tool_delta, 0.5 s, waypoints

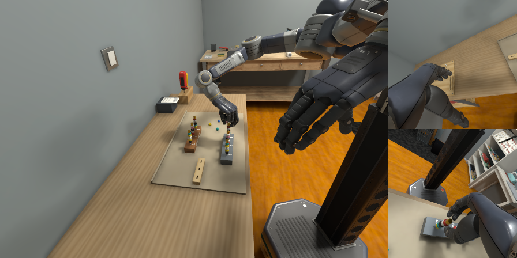R 126 476 761, 0 100 -1, 87 -1 -49, 20, tips 15 29 124, 23 64 126, 6 64 125, -10 40 66, -22 39 60. L 188 195 260, 0 100 0, 99 0 15, 96, tips 15 12 123, 21 -106 124, 4 -106 125, -13 -107 122, -28 -104 102. Base. Camera 1402, -4 55 84, 100 8 0

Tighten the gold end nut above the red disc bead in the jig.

R499501500500501413488t500506500i500492500m500493500r500500500l501500500 L500500500500500500500 B500500500
